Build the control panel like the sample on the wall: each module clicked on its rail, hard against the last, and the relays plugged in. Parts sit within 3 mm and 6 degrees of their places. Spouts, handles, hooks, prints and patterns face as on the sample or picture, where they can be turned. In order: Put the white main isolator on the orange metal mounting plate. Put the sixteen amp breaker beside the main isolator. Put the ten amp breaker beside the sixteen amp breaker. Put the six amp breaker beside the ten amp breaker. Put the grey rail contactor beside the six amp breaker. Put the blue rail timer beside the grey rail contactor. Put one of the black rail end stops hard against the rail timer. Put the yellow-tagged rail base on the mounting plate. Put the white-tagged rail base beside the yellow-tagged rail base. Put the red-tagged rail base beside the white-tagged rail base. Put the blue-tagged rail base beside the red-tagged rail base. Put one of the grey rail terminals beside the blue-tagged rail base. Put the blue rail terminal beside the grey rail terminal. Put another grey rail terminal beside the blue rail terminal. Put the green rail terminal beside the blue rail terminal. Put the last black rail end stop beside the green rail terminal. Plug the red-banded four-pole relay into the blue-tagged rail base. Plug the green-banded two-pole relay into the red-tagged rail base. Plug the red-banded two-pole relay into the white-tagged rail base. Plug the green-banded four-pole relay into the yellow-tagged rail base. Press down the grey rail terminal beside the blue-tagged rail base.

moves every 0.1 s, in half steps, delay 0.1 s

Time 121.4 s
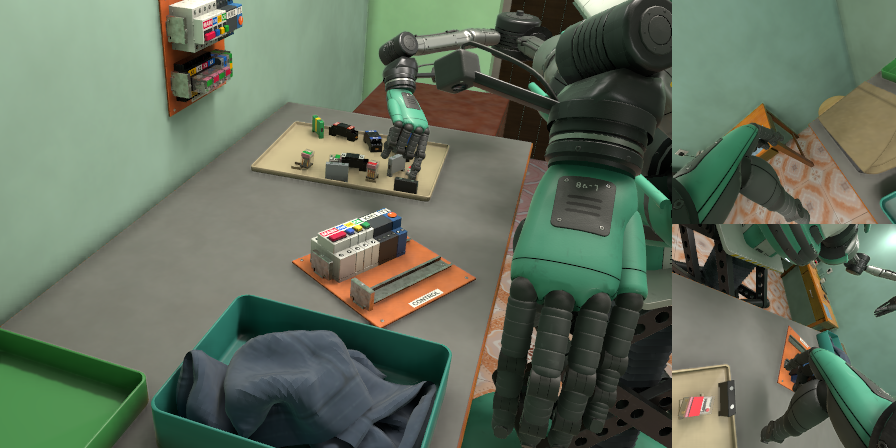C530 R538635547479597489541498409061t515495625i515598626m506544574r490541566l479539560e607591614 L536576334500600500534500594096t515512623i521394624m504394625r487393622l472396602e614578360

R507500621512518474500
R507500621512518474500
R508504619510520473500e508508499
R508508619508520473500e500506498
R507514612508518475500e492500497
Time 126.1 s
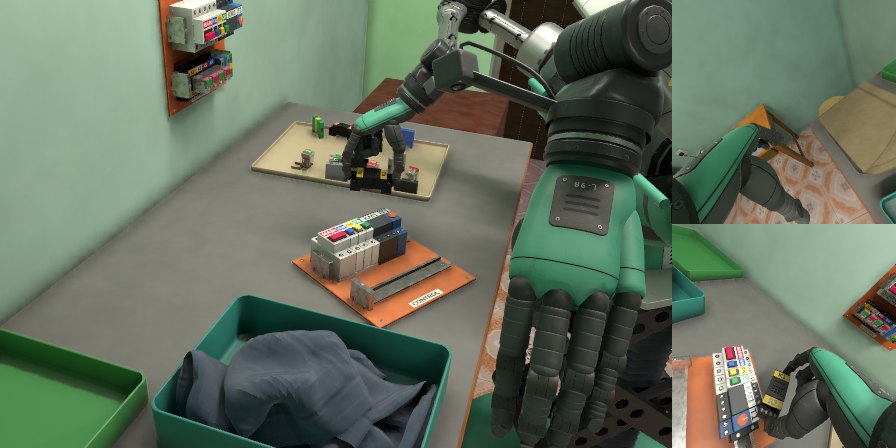C530 R520625498497599484403500523046t515505625i515587626m506545562r490542556l478541551e563566583 L536577334500600499534501594096t515512623i521394624m504394625r487393622l472396602e614578360

R506500371500566502500e419464307
R510508370500566500500e444486305
R513528379498560500500e466514320
R515552391498554502500e483534337
R512572427500538502500e492548383
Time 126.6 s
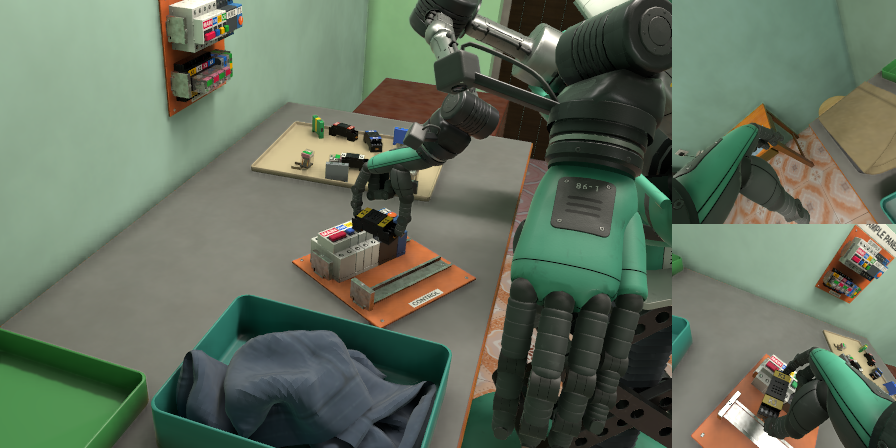C530 R522631465488599489431500573046t515505625i515587626m506545562r490542556l478541551e550565534 L536577334500600500534500594096t515512623i521394624m504394625r487393622l472396602e614578360

R506580464498518502500e495544441
R502572490e491546478
R502552500e490544500
R502530502e491536503
hold
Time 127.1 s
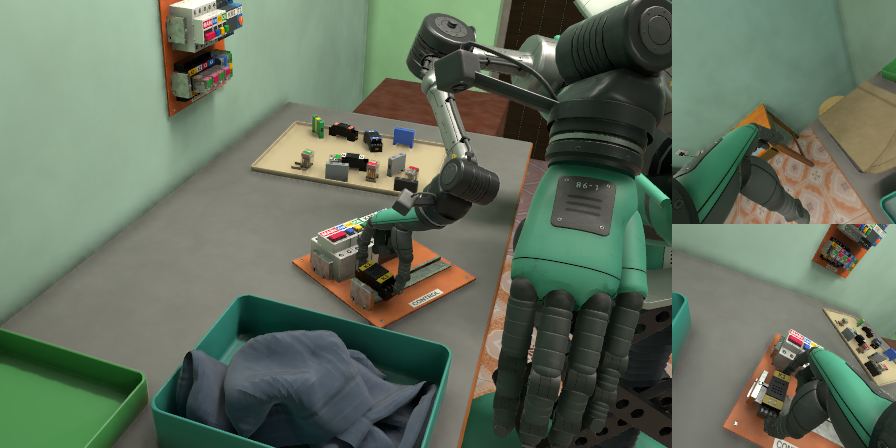C530 R523647461487599489438500578046t515505625i515587626m506545562r490542556l478541551e548577526 L536576334500600499534501594096t515512623i521394624m504394625r487393622l472396602e614578360

hold
R500498500
hold
hold
R498502500496500510500
R496506499491500519500
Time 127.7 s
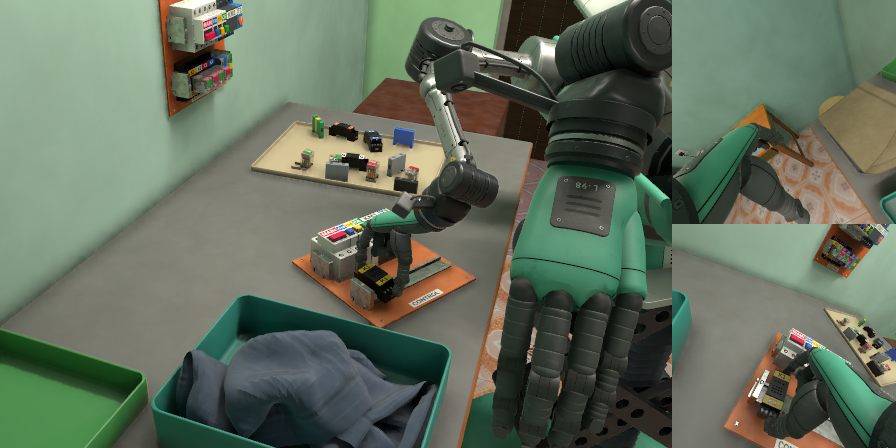C530 R523647461484598488437499578046t515505625i515587626m506545562r490542556l478541551e548577527 L536576334500600500534500594096t515512623i521394624m504394625r487393622l472396602e614578360

R496508501489500520500
R498508502491500519500
R498510500494498515500
R498510498494498511500
R498512500497500508500
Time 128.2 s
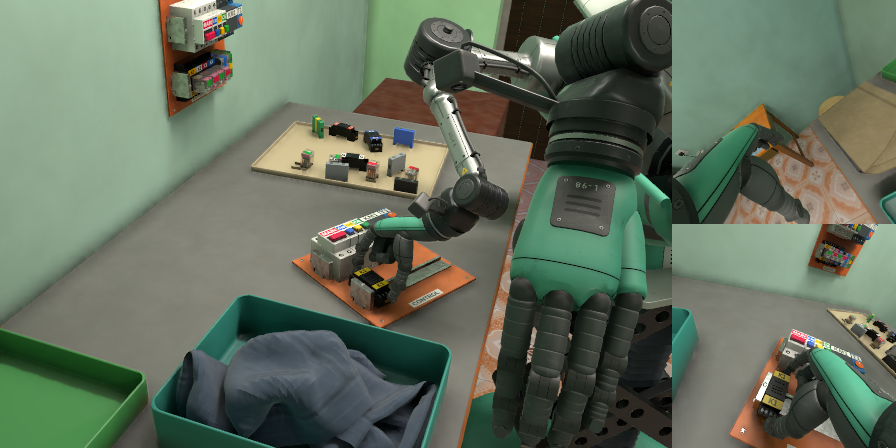C530 R521650460469593481437495578046t514505625i515587626m506545562r490542556l478541551e547578528 L536576334500600500534500594096t515512623i521394624m504394625r487393622l472396602e614578360

R500514500
R500518500
R498520500
hold
hold
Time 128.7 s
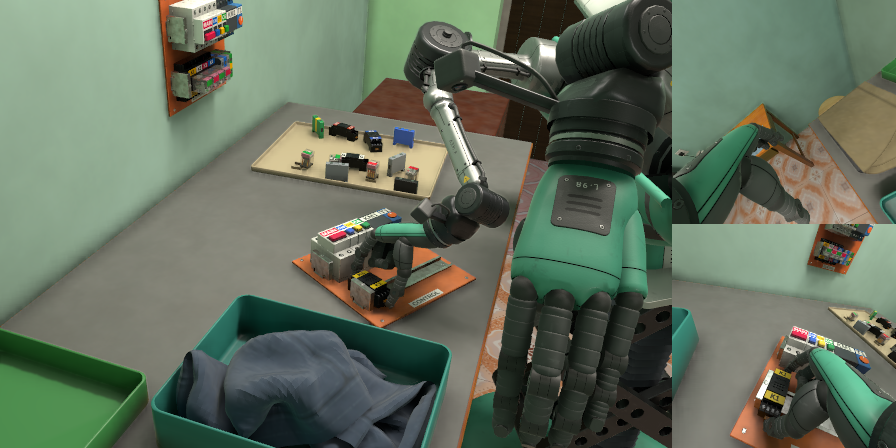C530 R521652460467592480438495578046t516505625i515587626m506545562r490542556l478541551e547579527 L536576334500600499534501594096t515512623i521394624m504394625r487393622l472396602e614578360

hold
Rt500522499i502478498m500500501l500500501
Rt500532496i503468495
R500508498t500533496i503467495r499501500
R500510498t500533495i503467494l500501500
R500514498
R500518500m500500499
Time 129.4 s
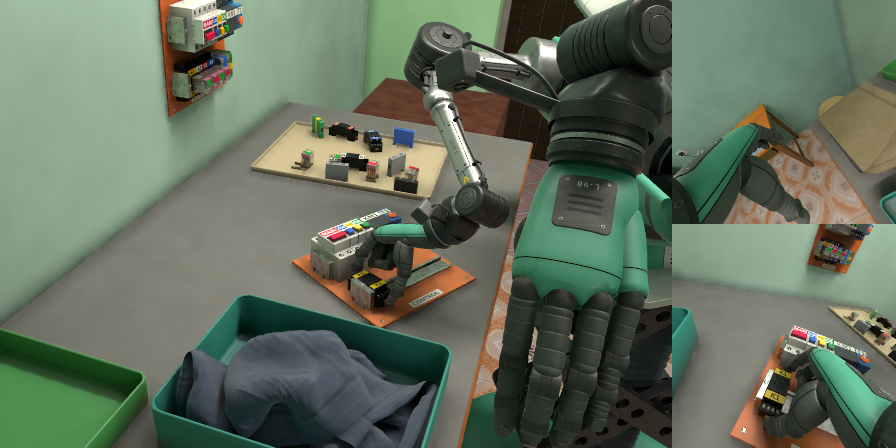C530 R521652460467592480438495578045t516506624i515587625m506545563r490543556l478542551e547580527 L536576334500600499534501594096t515512623i521394624m504394625r487393622l472396602e614578360

R500524500
R498530498
R498532498e497530495
R498536498e496536499
R498536498503500496500
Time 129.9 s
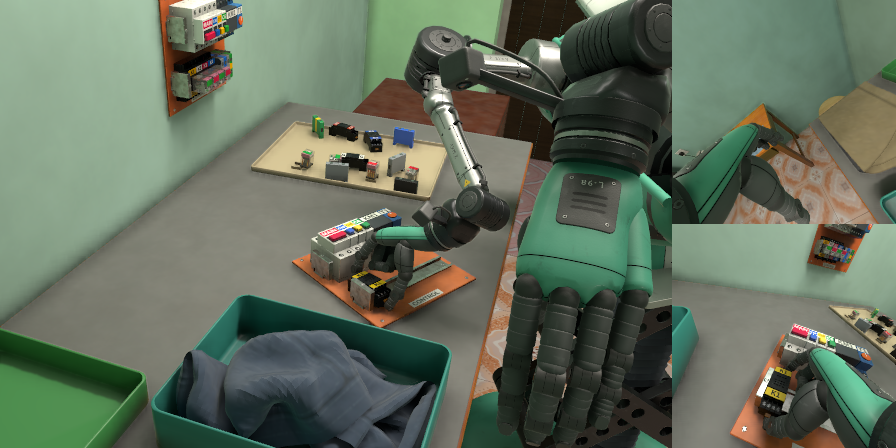C530 R521654460467592479438495578045t518506624i516587625m506545562r490543556l478542551e547583528 L537576334500600499534501594096t515512623i521394624m504394625r487393622l472396602e614578360

Rt499532496r500500499
hold
hold
R498528498t499528497i502470496l501500499
R498520498t499521499i501477498
R498514498t498516500i500482499
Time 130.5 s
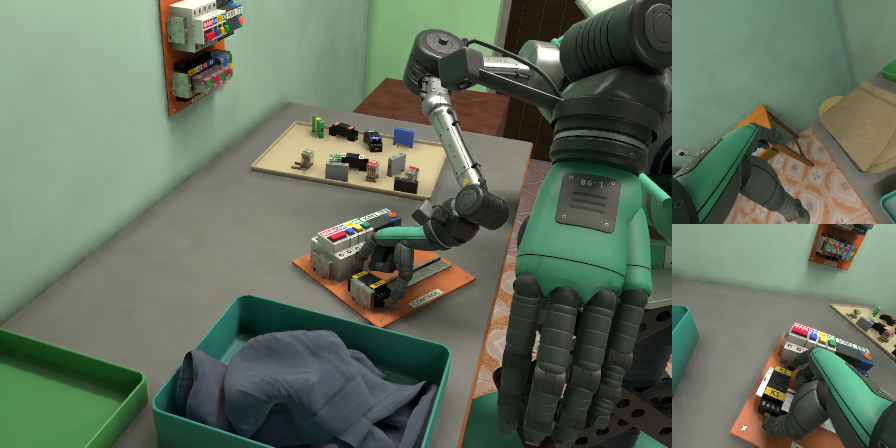C530 R521654460468592478437496578045t518506624i516587625m506545562r490543556l478542551e546583529 L537576334500600499534501594096t515512623i521394624m504394625r487393622l472396602e614578360

R498506498t498512500i500485500
R498502498t498510500i501488500
R500498498t499509500i501490500
R500498498t499507500i501491500l500500501
R500496498t499506500i500492500m500500501r500500501l500499501
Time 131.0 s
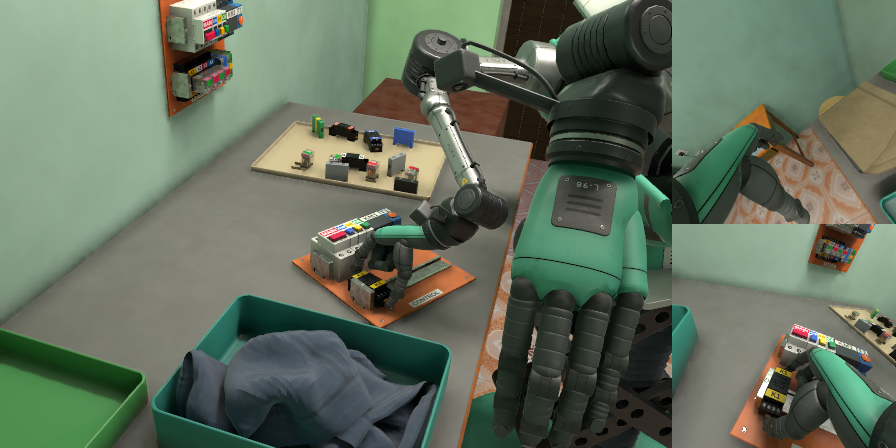C530 R521653460468593480438495578047t516505624i515588625m506545562r490543556l478542551e546583528 L536576334500600500534501594096t515512623i521394624m504394625r487393622l472396602e614578360

R500496500t500506501i500493501m500500502
R500494500t500506501i500494501m500500503r500499502l501499502
Rt501506501r500499502
Ri500495500m500499502
Rt501505500r500500502l501500501
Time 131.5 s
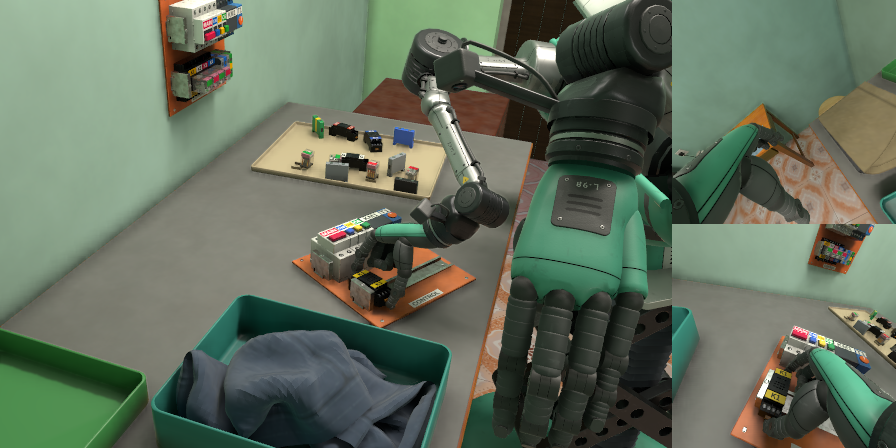C530 R521652460468593480438495578047t516504625i514588626m506544565r490542558l478541553e547582528 L536576334500600500534501594096t515512623i521394624m504394625r487393622l472396602e614578360

Rm500500502
Rt501507500i501494500m500500501
R500498500t501508500
R500494500i501493500m500500499r500500499
hold
Rl500500499
